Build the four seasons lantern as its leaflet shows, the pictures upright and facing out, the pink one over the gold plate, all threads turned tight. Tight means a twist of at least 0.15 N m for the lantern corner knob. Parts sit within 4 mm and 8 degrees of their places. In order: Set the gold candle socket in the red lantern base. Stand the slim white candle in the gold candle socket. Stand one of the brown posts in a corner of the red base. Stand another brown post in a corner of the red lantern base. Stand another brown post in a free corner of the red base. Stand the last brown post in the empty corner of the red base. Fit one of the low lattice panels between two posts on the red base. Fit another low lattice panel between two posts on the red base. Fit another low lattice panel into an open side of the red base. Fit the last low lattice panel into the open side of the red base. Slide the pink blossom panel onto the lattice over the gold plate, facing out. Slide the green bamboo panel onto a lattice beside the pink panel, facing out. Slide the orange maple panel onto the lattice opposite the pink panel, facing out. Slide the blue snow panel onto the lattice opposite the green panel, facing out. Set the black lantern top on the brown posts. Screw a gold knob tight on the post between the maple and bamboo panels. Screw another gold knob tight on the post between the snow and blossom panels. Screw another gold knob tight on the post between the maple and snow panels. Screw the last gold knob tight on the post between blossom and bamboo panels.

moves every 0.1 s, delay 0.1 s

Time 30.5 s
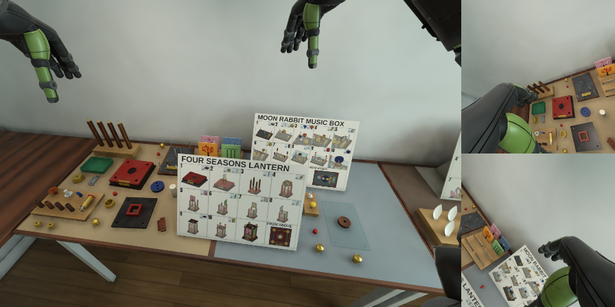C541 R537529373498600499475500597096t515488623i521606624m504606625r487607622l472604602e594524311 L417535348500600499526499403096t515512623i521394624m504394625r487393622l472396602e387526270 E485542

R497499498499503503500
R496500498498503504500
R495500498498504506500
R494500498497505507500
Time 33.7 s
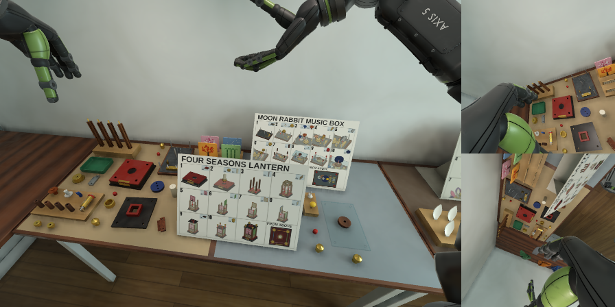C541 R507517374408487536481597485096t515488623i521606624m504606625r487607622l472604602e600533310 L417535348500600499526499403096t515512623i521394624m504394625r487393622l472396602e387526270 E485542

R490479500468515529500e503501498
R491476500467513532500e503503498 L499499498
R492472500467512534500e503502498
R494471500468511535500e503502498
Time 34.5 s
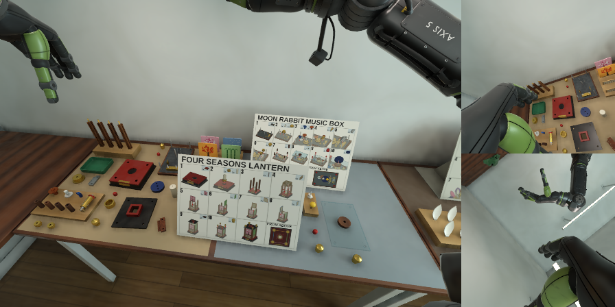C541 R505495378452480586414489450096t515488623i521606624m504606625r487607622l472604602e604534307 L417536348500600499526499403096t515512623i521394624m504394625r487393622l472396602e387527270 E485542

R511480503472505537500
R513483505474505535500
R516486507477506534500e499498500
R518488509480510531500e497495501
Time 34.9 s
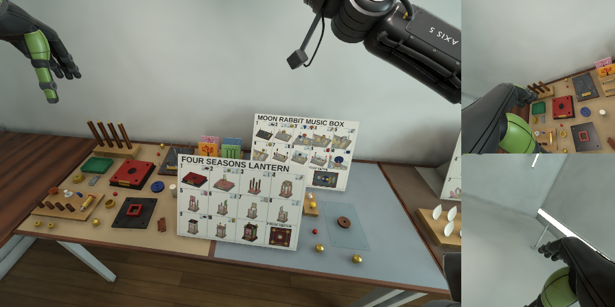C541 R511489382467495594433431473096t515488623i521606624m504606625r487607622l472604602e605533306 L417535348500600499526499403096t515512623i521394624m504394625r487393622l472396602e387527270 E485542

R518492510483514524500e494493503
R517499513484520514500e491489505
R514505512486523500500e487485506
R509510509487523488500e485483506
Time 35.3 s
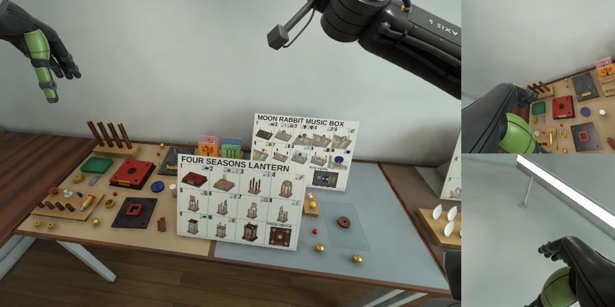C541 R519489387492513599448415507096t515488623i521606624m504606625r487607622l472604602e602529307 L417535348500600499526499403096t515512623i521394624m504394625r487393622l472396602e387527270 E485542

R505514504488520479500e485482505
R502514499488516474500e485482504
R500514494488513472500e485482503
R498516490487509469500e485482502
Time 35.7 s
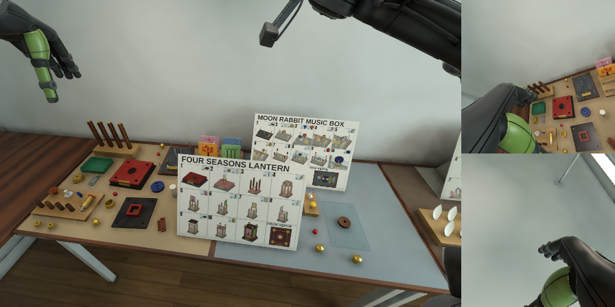C541 R522496388524527593427442536096t515488623i521606624m504606625r487607622l472604602e596521308 L417535348500600499526499403096t515512623i521394624m504394625r487393622l472396602e387526270 E485542

R497516487486506467500e485482502
R497515484486503466500e485483501
R497515480485500465500e485483500
R497514477484497464500e486484499
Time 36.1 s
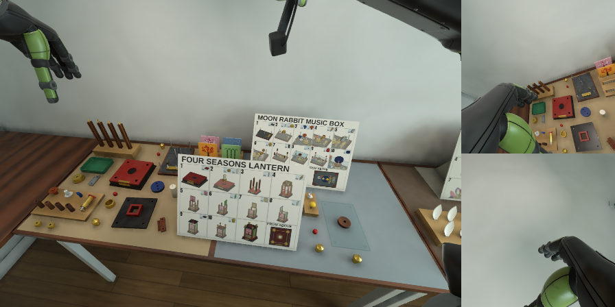C541 R522503383542529586413485547096t515488623i521606624m504606625r487607622l472604602e592515308 L417535348500600499526499403096t515512623i521394624m504394625r487393622l472396602e387526270 E485542

R496513475484494463500
R496513473484490463500
R496511471483488464500
R497509469483486465500
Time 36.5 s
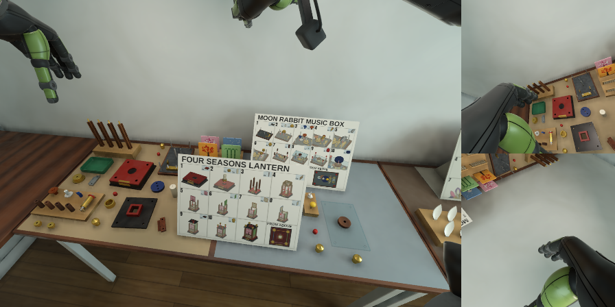C541 R520510370547524585419550530096t515488623i521606624m504606625r487607622l472604602e585507307 L417535348500600499526499403096t515512623i521394624m504394625r487393622l472396602e387526271 E485542

R497508467482484466500e486484494
R497508466481481466500e486483493
R498507464479479467500e486485494
R500506460476479470500e486487495
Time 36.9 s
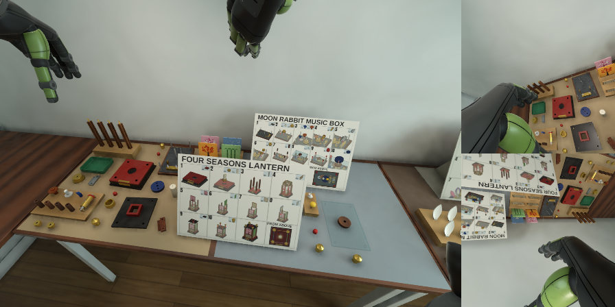C541 R518514356535527590452587492096t515488623i521606624m504606625r487607622l472604602e580500304 L417535348500600499526499403096t515512623i521394624m504394625r487393622l472396602e387526271 E485542

R505506462474488482500e489493499
R509505477480507502500e496503505
R512505497490523518500e503512510
R512505510498530522500e507516511
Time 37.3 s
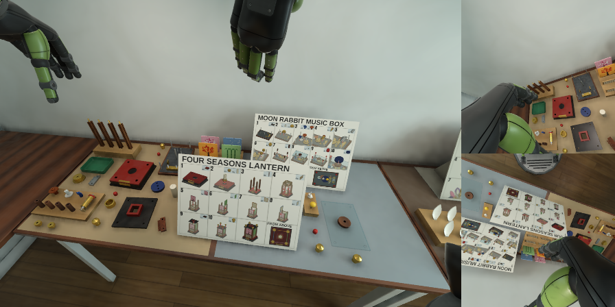C541 R521517346538550578454583470096t515488623i521606624m504606625r487607622l472604602e579500305 L417535348500600499526499403096t515512623i521394624m504394625r487393622l472396602e388527271 E485542

R511505513500531522500e508515509
R509505512501530521500e508514508
R508504511501529520500e508514507
R507504511501528520500e507514507
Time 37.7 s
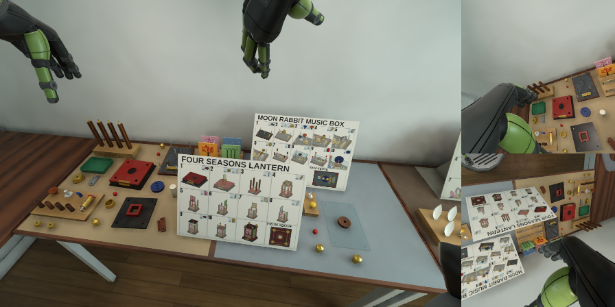C541 R525520351551564558423563498096t515488623i521606624m504606625r487607622l472604602e582506308 L417536348500600499526499403096t515512623i521394624m504394625r487393622l472396602e387527270 E485542

R508504512500527519500e507514506
R508504513499527518500e506512505
R507504513499526517500e506512505
R507504512500524517500e507512504
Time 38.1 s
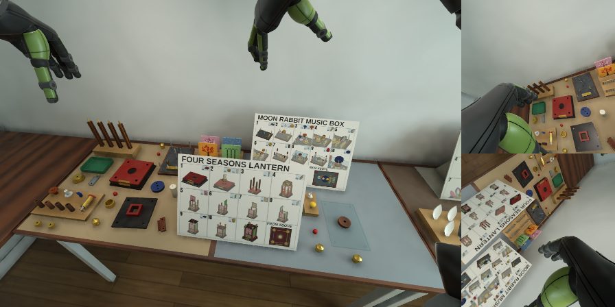C541 R528523356551578536414541531096t515488623i521606624m504606625r487607622l472604602e585511311 L417535348500600499526499403096t515512623i521394624m504394625r487393622l472396602e387526270 E485542

R507504511500524516500e507512503
R507504511499523516500e506511503
R506503510499521515500e505510503
R506503510499520514500e505510503
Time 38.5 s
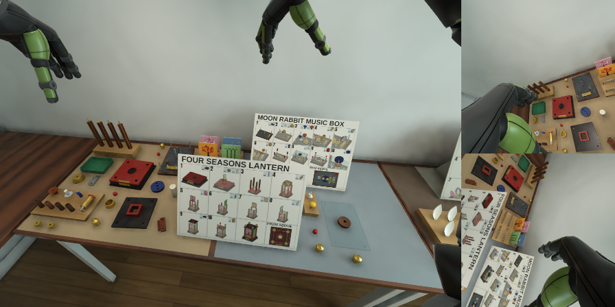C541 R531525361540590519422522559096t515488623i521606624m504606625r487607622l472604602e588516311 L417535348500600499526499403096t515512623i521394624m504394625r487393622l472396602e387526270 E485542

R506503510499520513500e504509503
R507502510499519512500e504508502
R507502510499517511500e503508502
R506502509499516511500
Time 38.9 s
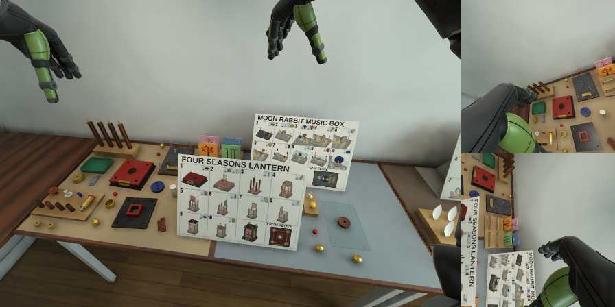C541 R533527365527596508439511578096t515488623i521606624m504606625r487607622l472604602e590520312 L417536348500600499526499403096t515512623i521394624m504394625r487393622l472396602e387527270 E485542

R506502508499515510500
R505501507500513509500
R505501507500512509500
R505501506499512508500
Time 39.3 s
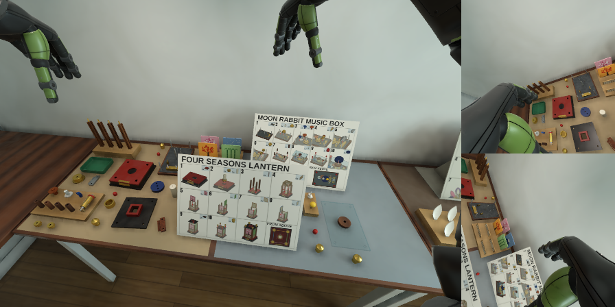C541 R535528369513599503455504589096t515488623i521606624m504606625r487607622l472604602e592522312 L417535348500600499526499403096t515512623i521394624m504394625r487393622l472396602e387526270 E485542

R505501505499510507500
R504500505500509506500
R503500504500508505500e499506503
R503500503500506504500
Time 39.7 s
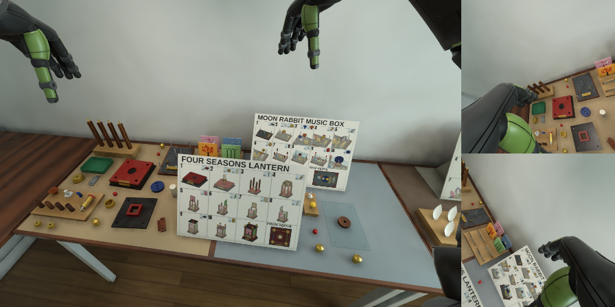C541 R536529372504600500469501595096t515488623i521606624m504606625r487607622l472604602e593524312 L417535348500600499526499403096t515512623i521394624m504394625r487393622l472396602e387526270 E485542

R502500502499505503500
R502499501500504502500
R501499500500502502500
R500499499500501501500
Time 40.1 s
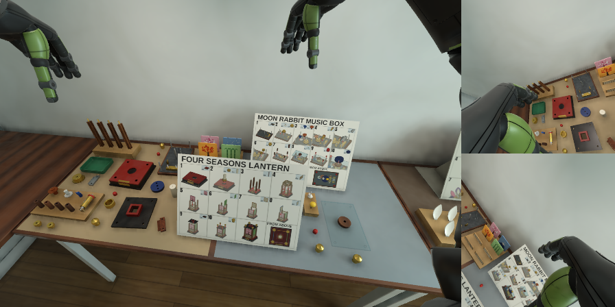C541 R537529373501600499474501596096t515488623i521606624m504606625r487607622l472604602e593525312 L417535348500600499526499403096t515512623i521394624m504394625r487393622l472396602e387526270 E485542

hold
hold
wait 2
R500498498
R500497497
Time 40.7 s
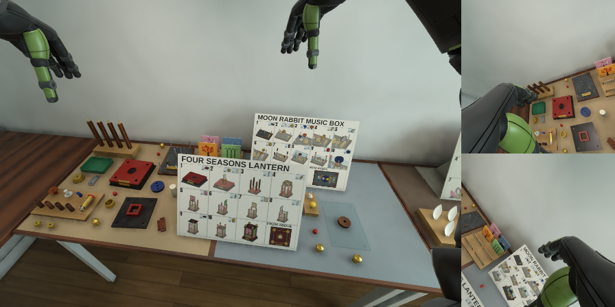C541 R537529373500600499474501597096t515488623i521606624m504606625r487607622l472604602e593525312 L417535348500600499526499403096t515512623i521394624m504394625r487393622l472396602e387526270 E485542

hold
hold
hold
E503503
E519517
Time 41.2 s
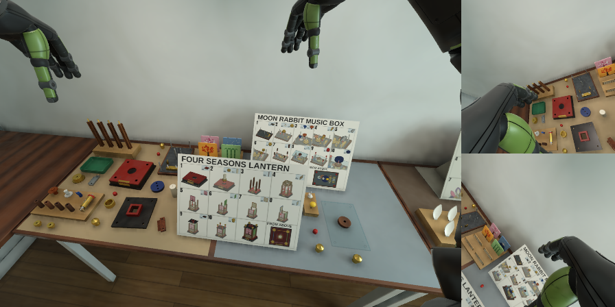C541 R537528373500600499474501597096t515488623i521606624m504606625r487607622l472604602e593525312 L417535348500600499526499403096t515512623i521394624m504394625r487393622l472396602e387526270 E485542

E542539
E559554
E555550
hold
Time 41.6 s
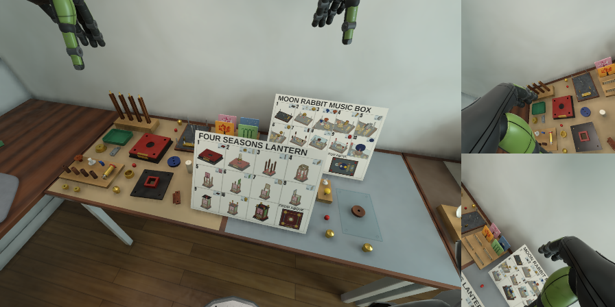C550 R560526367500600499491501600096t515488623i521606624m504606625r487607622l472604602e605522298 L438533362500600499510499400096t515512623i521394624m504394625r487393622l472396602e395524291 E495550

hold
hold
hold
hold
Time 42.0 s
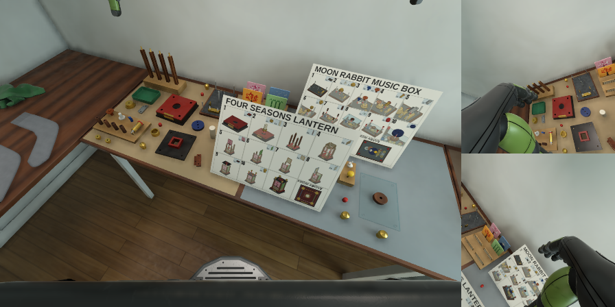C555 R572525362500600499500501600096t515488623i521606624m504606625r487607622l472604602e611521289 L449531369500600499501499400096t515512623i521394624m504394625r487393622l472396602e401523302 E500555

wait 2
B502501499
B507505494
B516512487
B525518480
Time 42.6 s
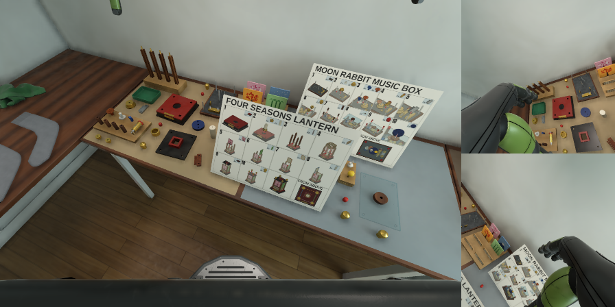C555 R572524362500600500500500600096t515488623i521606624m504606625r487607622l472604602e609521291 L449531369500600500501500400096t515512623i521394624m504394625r487393622l472396602e400523305 E500555

B533524473
B540529468
B546533464
B551535460
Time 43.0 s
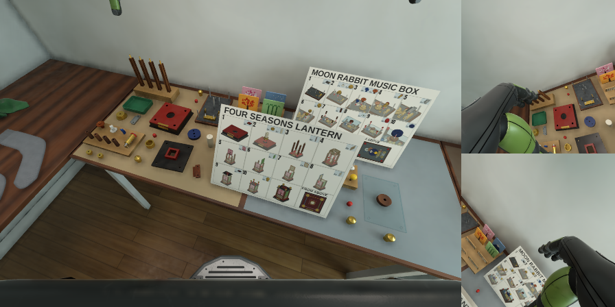C555 R571525363500600499500501600096t515488623i521606624m504606625r487607622l472604602e609521292 L449532370500600499501499400096t515512623i521394624m504394625r487393622l472396602e400523307 E500555

B553536458
B555537456
B554537457
B552536458
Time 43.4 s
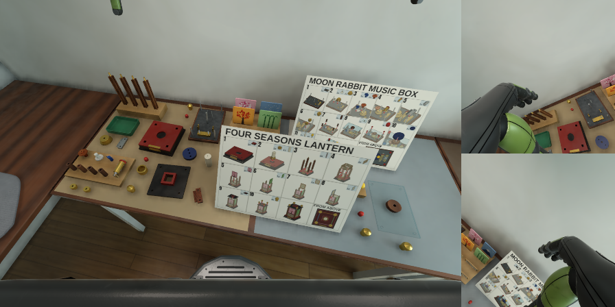C555 R572525363500600499500501600096t515488623i521606624m504606625r487607622l472604602e611521290 L450532369500600499501499400096t515512623i521394624m504394625r487393622l472396602e401523302 E500555

B548534462
B543530466
B536525471
B529521476
